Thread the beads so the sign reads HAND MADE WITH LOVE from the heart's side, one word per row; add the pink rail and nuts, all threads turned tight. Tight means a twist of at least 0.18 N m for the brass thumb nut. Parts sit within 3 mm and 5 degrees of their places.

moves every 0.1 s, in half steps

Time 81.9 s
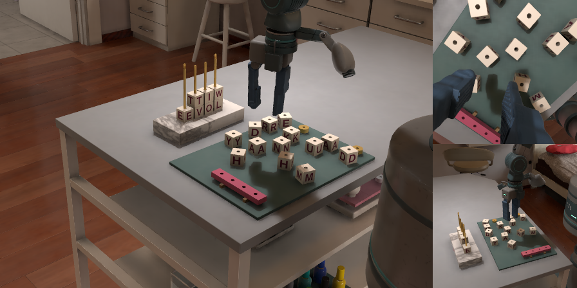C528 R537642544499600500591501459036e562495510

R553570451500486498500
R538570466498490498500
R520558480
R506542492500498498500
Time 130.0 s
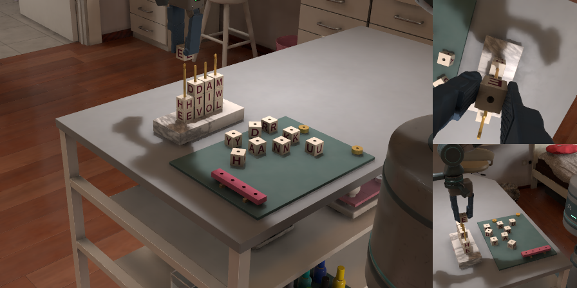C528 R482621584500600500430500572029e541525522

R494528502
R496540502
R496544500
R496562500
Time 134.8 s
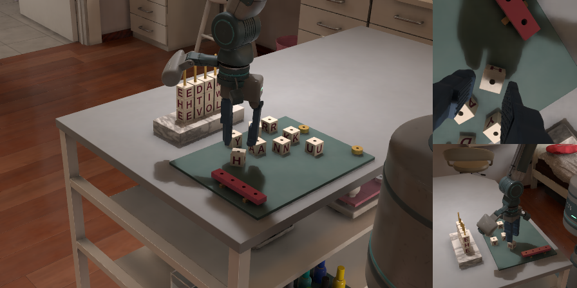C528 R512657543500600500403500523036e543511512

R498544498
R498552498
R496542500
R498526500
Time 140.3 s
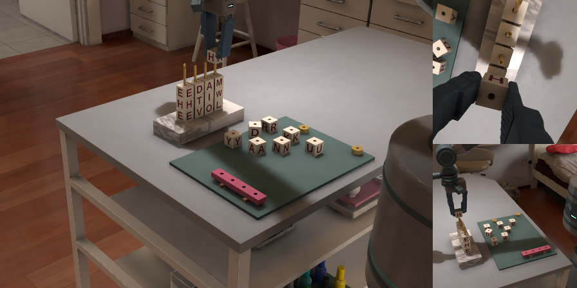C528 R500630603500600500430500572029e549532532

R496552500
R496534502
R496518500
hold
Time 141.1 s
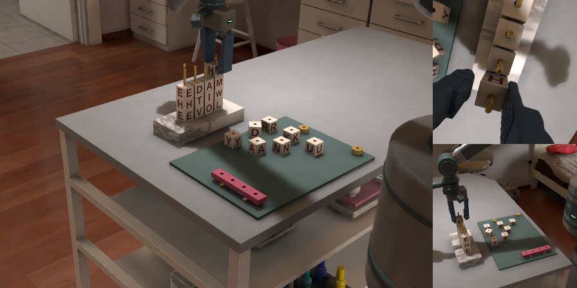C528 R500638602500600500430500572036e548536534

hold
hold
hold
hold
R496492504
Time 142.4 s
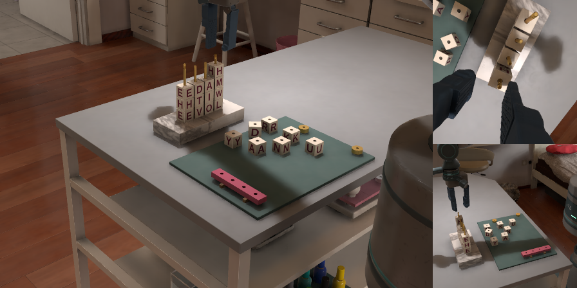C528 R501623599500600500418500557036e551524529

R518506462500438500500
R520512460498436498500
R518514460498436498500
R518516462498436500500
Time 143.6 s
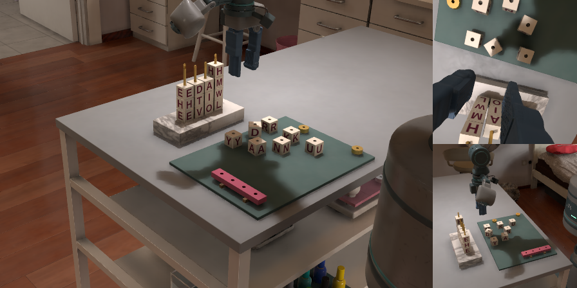C528 R515631575500600500429500430036e556506519

R518524462500438498500
R518524462500438498500
R520526462498436498500
R520530460498436500500
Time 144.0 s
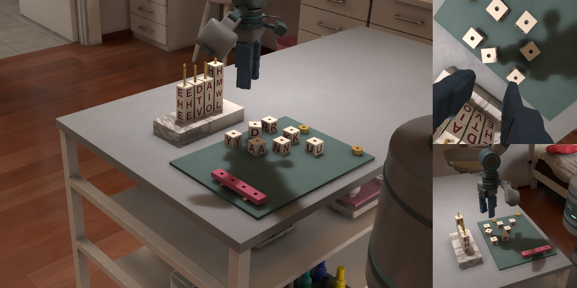C528 R520636567500600501468501405036e557503517

R518530460498436500500
R518532460500436498500
R518536460500436498500
R520542460500436498500
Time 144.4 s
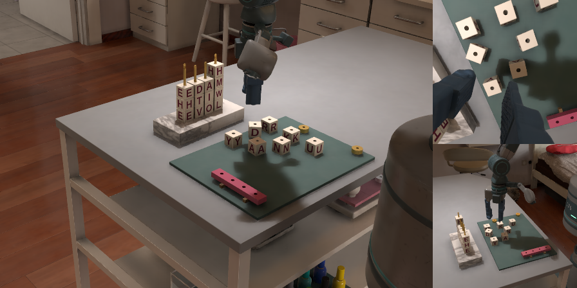C528 R524642559500600501513501401036e557503516

R520548462498438500500
R516556464498444500500
R514560470500452498500
R508554480500470498500
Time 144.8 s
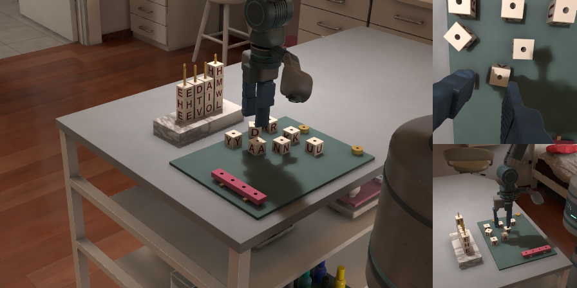C528 R529652552500600500552500414036e554506517

R502540490500486500500
R498524498500496500500
hold
hold
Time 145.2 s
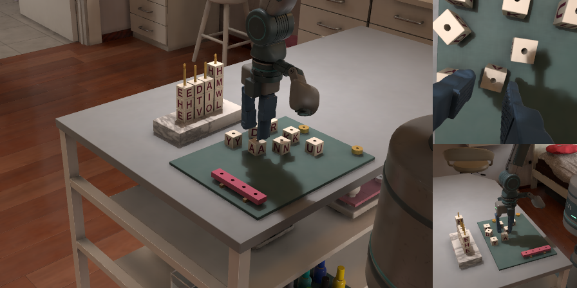C528 R529658550500600500557500418036e553509519

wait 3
R498502500
hold
hold
R498504500
hold
R498506500
R498522500
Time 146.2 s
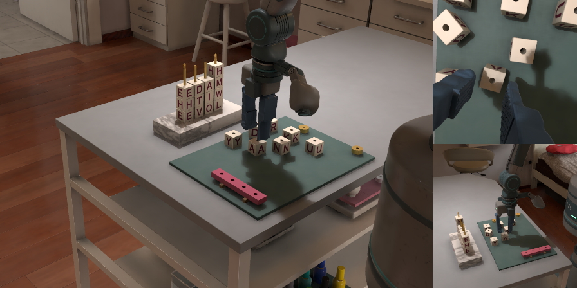C528 R529658550500600500557500418036e553509519

R496542502
R496550502
R496542502
R496524502
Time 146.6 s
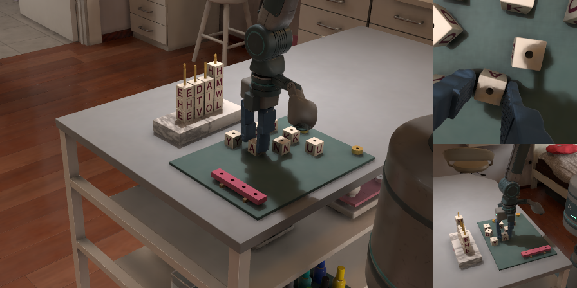C528 R529666550500600500557500418036e550515523

R494510504500498500500
hold
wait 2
R498504502500500500489
hold
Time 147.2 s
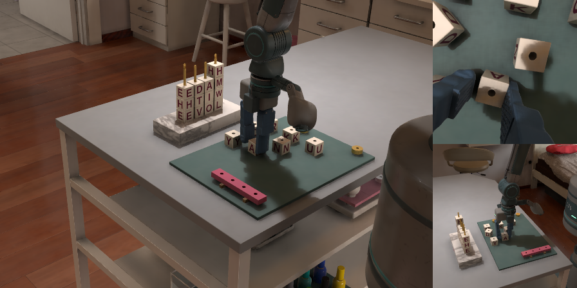C528 R529667551500600500558500418036e550516523

hold
R496502500
hold
hold
R498504500500500500496
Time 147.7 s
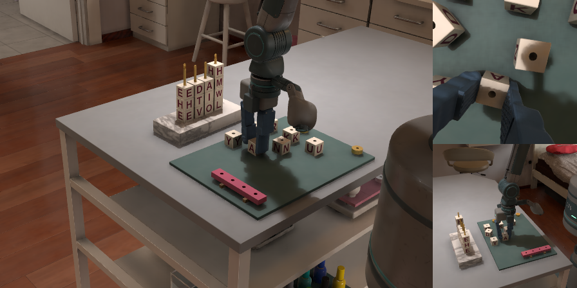C528 R529667551500600500558500418029e550516523

hold
hold
R496502500
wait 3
R498478502
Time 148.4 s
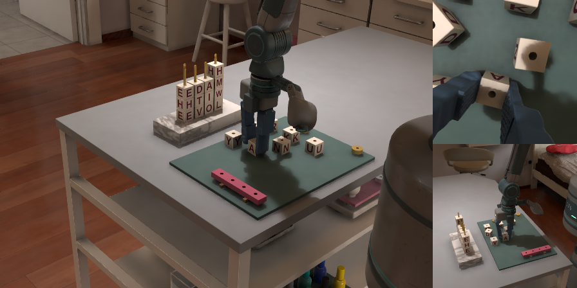C528 R529667551500600500558500418029e550516523

R496448502
R492418508
R486404514
R476400530498496498500
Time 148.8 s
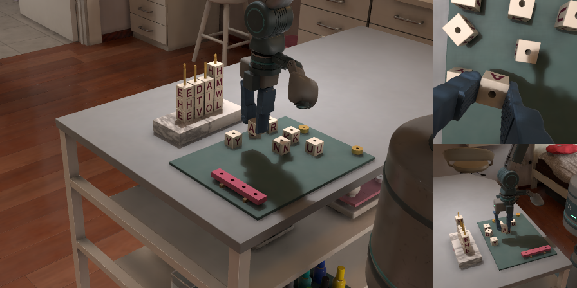C528 R528652552499600500558501418029e555506517

R464406544500494498500
R453420560500494498500
R445432569500494500500
R439444577500492500500
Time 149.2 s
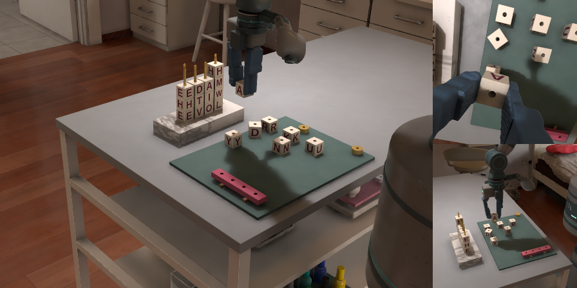C528 R520634563500600500561500421029e557501514

R437452583500490500500
R435458585502490500500
R435460585502490500500
R439468575502492500500
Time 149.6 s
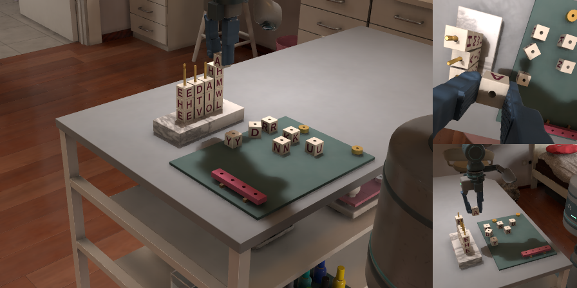C528 R507623580501600499567499425029e554509519

R447478565502494502500
R461494548502496502500
R474504532502496500500
R486508516
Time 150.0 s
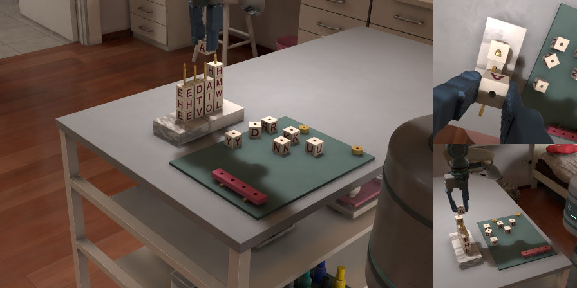C528 R499620590500600500569500428029e550517524

hold
R496504502
hold
R496506502
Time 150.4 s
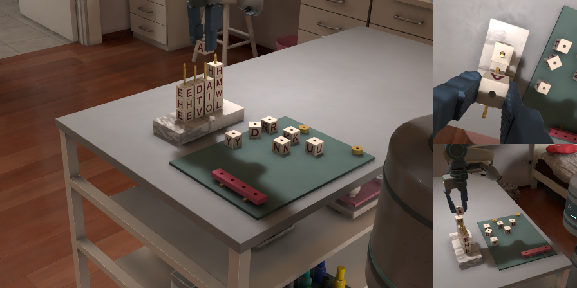C528 R499621590500600500570500428029e550518524

R498514504
R498524506
R498532506
R498534504
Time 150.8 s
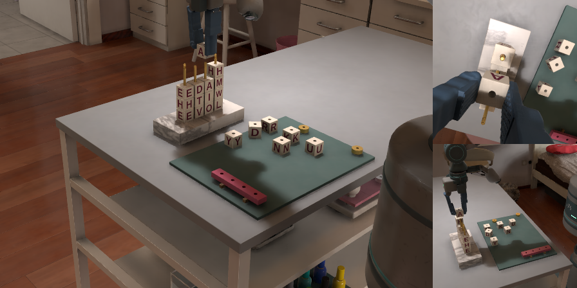C528 R499624591500600500570500428029e549520525

R498536502
R498538500
R496544500
R496550502
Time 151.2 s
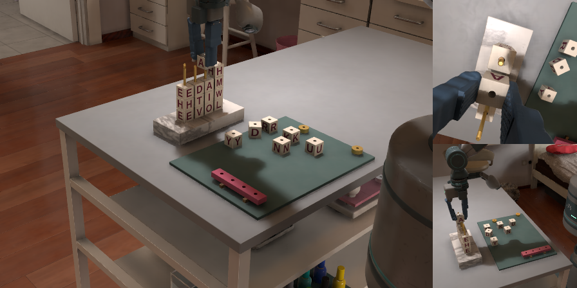C528 R499632591500600500570500428029e548524527

R496542502
R498530500
R498516500
hold
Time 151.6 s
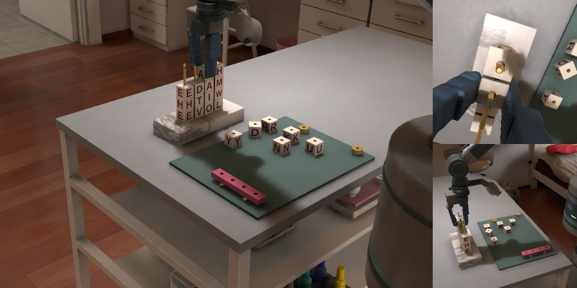C528 R499638591500600500570500428029e547526528

hold
R496504502500500500510
R496504502500500500507
hold
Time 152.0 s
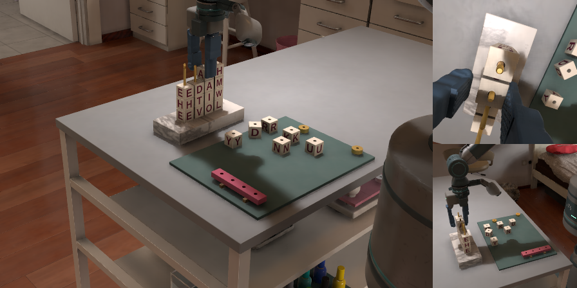C528 R499638591500600500570500428037e547527528

hold
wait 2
R498494498
R500482498
R500458498
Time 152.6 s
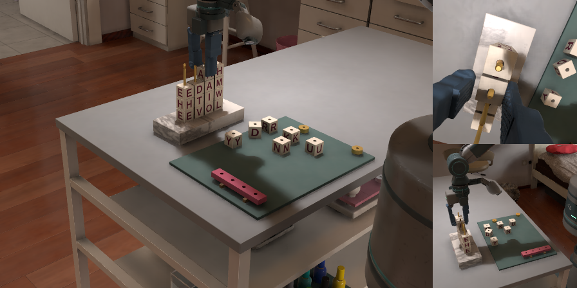C528 R499636591500600500570500428036e548525527

R498444500
R498442500
R502456496
R512474486
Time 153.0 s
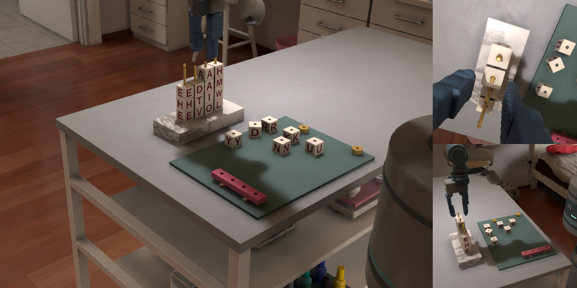C528 R500625590500600501570500428036e550519525

R526488474
R546504458
R563518445
R573532435
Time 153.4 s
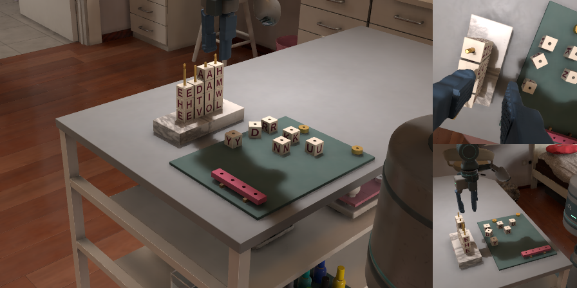C528 R509624582500600501570501428036e555509520

R575540433
R573544433
R571548435
R571552437
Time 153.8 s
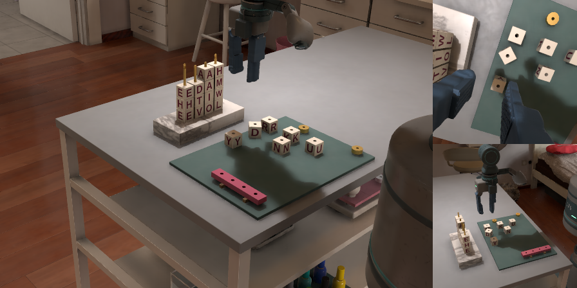C528 R525633569500600501570501428036e561501516

R571558437
R565564441
R559572447
R546574458498502498500
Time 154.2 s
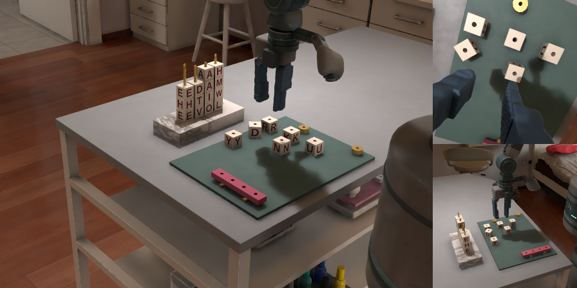C528 R539645556500600501570501428036e563500517

R532572470
R514556484
R504540492
R500522498
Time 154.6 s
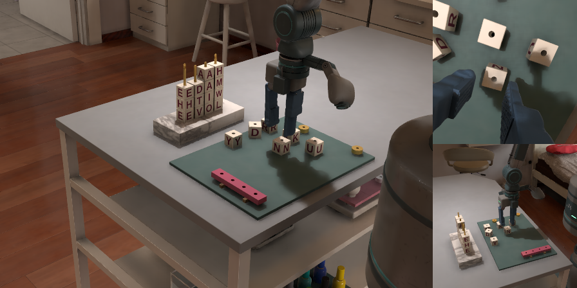C528 R544657552500600500569500428036e561506522

hold
hold
hold
R496522500
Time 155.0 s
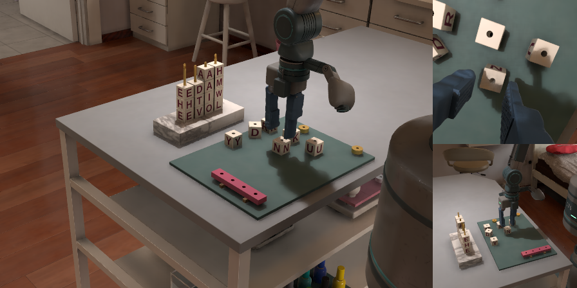C528 R544658552500600500569500428036e561507523

R496542500
R496550500
R496542502
R496524502
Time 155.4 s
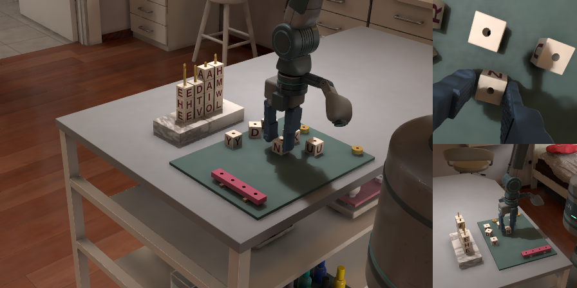C528 R544666552501600500569499428036e558513527

R494510504
R494502504
hold
hold
R498504500500500500489
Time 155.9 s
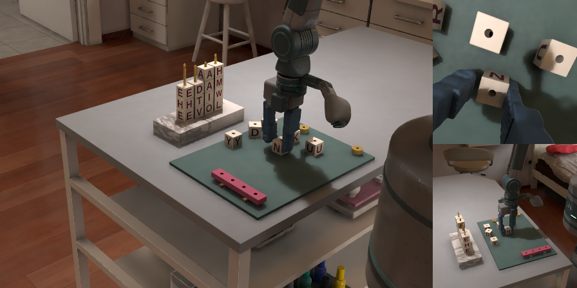C528 R543667553500600500569500428036e558514527

hold
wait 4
R496502500500500500496
hold
hold
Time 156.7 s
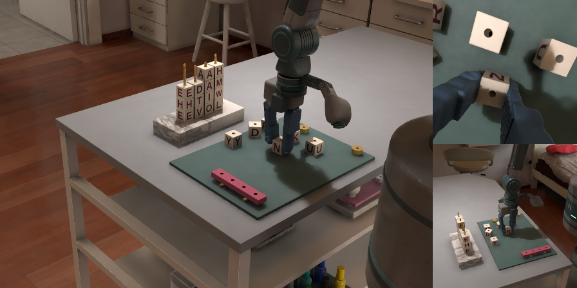C528 R543667553500600500569500428029e558514527

hold
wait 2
R498478502
R496450502
R490420506
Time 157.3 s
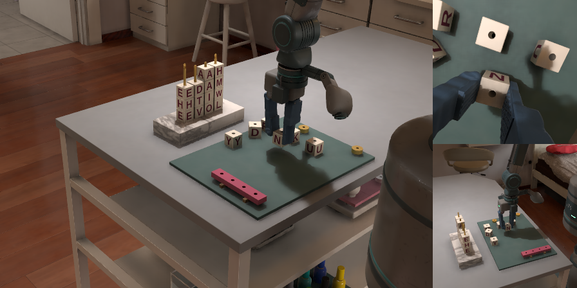C528 R543660553500600500569500428029e559510525

R480408510
R464406520
R450414529
R436424541
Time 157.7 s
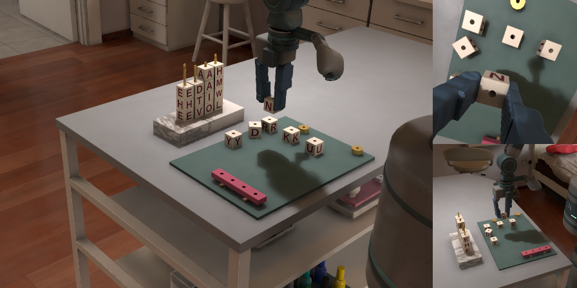C528 R536640557500600500569500428029e563499516

R427434547
R419446551
R413456555
R409462557
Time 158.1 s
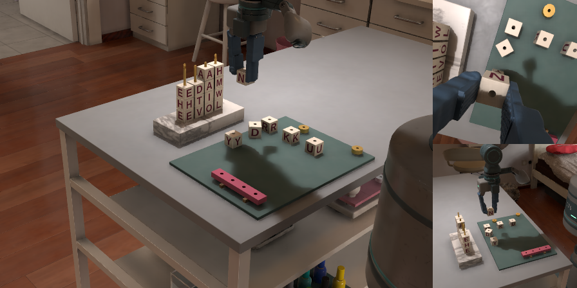C528 R520629568501600500569499428029e560500515

R409466557
R409468559
R411470557
R419476551
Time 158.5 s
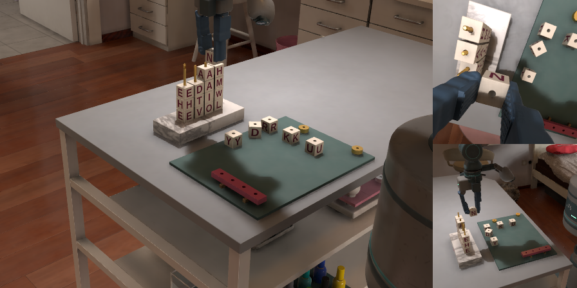C528 R502622579501600499569499428029e552508518

R432484545502498502500
R448498533
R466508522
R482510510
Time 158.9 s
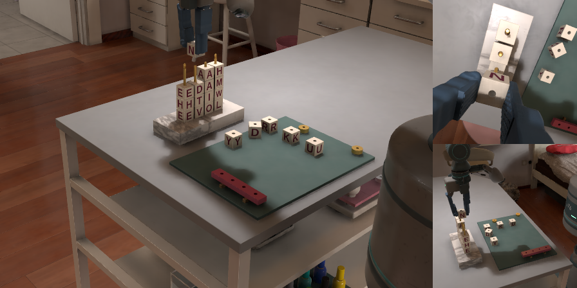C528 R493621585500600500570500428029e547517521

R492504504500500500500
hold
hold
R498516502
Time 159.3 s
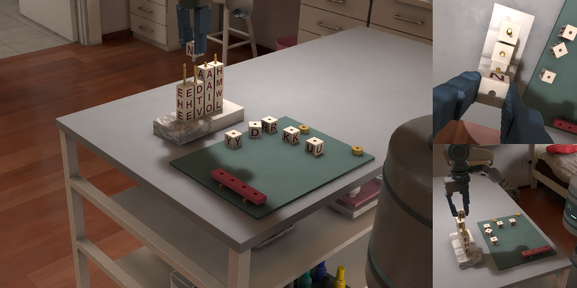C528 R493621585500600500570500428029e547518522

R498526504
R498534504
R496532504
R496534502
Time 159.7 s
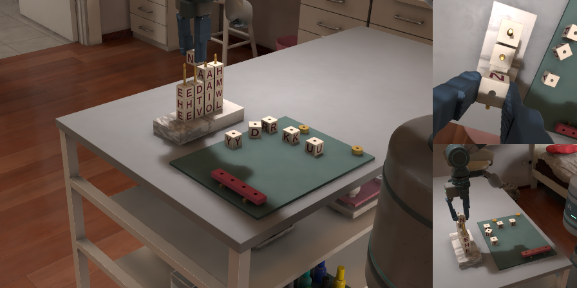C528 R493627585500600500570500428029e546520523

R496538500
R496544500
R496550502
R498544502
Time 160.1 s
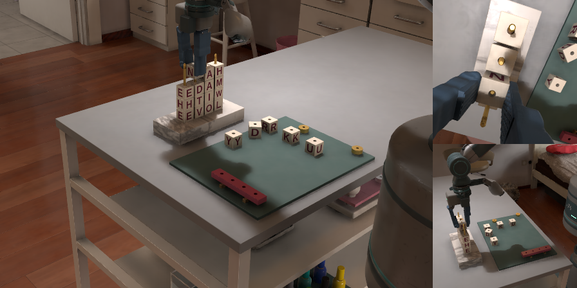C528 R493635585500600500570500428029e544524524

R498530502
R498516500
hold
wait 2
R496506500500500500510
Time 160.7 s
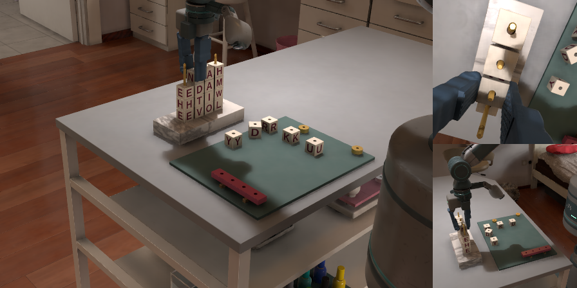C528 R493638585500600500570500428029e544526525

R496506500500500500507
hold
hold
hold
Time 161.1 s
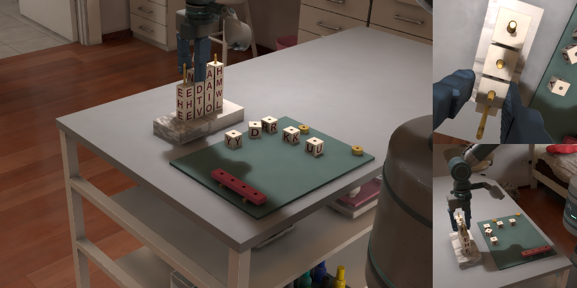C528 R493638585500600500570500428036e544526525

hold
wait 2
R498492500
R500478498
R500456498
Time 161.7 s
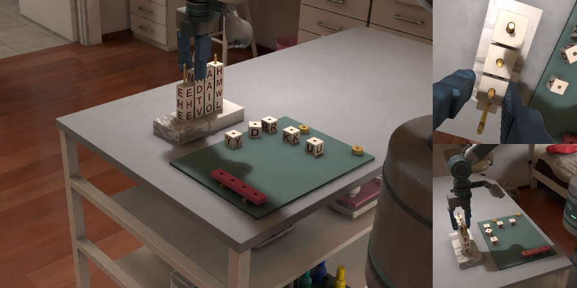C528 R493636585500600500570500428036e544524524

R498440500
R500440500500502500500
R504456498500506500500
R518480492498516498500
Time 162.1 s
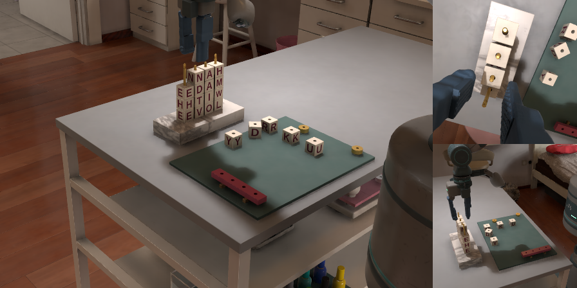C528 R494624584499600500568501427036e547517522

R534500486498526498500
R556526477500542500500
R572546469500554500500
R580562465500558500500
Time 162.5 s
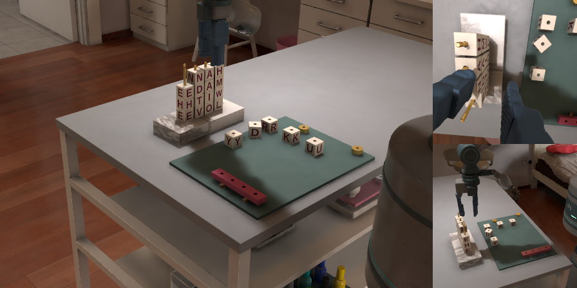C528 R505628580500600501546501411036e552511520

R580572467498558500500
R572582469498554500500
R564590473498546498500
R546590480500534498500
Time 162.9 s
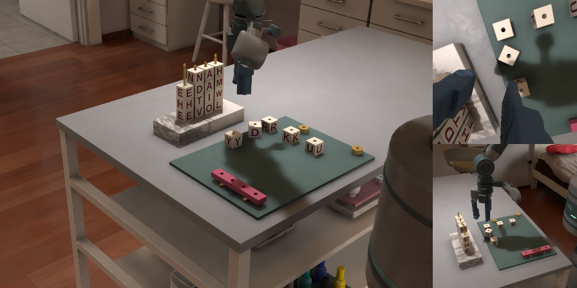C528 R521644573500600500509500400036e556510523

R530582488500522500500
R514564492500512500500
R504546496
R498524500
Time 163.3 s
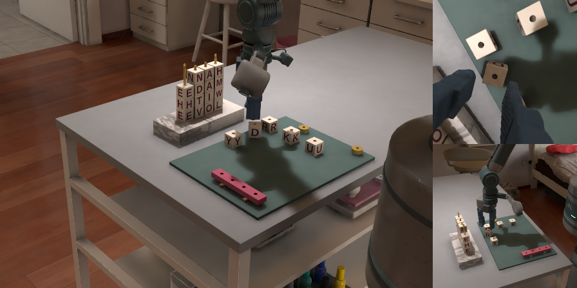C528 R525657572500600500498500400036e555517527

hold
R498502500
hold
R498506500
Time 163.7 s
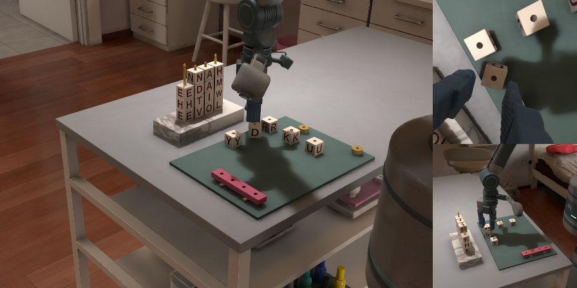C528 R525658571500600500498500400036e554517527

R496524500
R496542500
R496548500498498500500
R498540502500498500500
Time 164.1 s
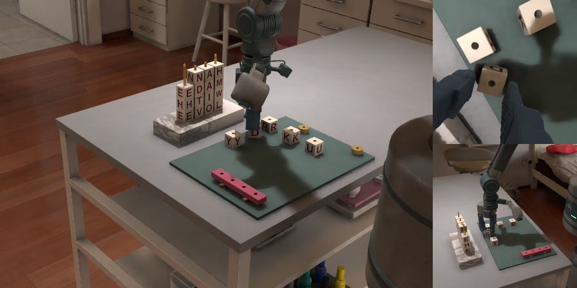C528 R525664571500600500499500400036e553522529

R498524504
R498512504
hold
hold
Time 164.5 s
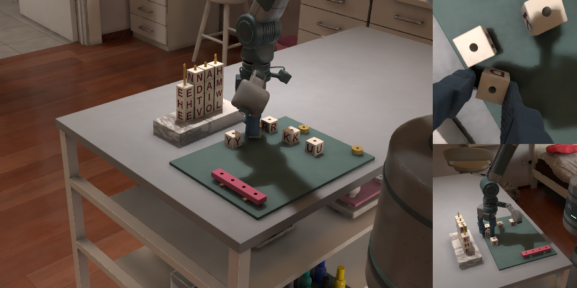C528 R525667572500600500499500400036e552524531

R498502502500500500489
hold
hold
hold
hold
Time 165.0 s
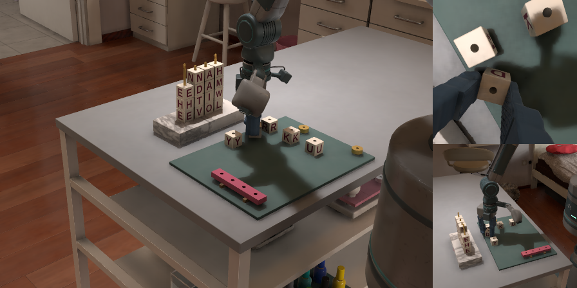C528 R525667572500600500499500400029e553524531

hold
R496504500500500498496
hold
hold
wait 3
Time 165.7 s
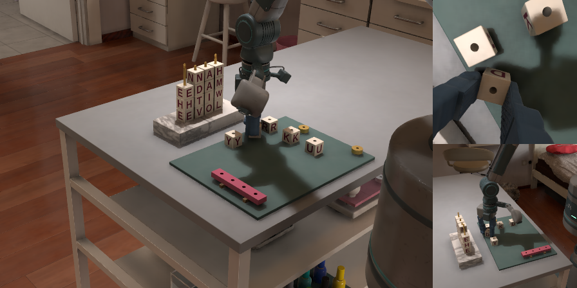C528 R525667572500600500499500400029e552524530

R498478500
R496450502
R494418502500498500500
R488404502498496500500
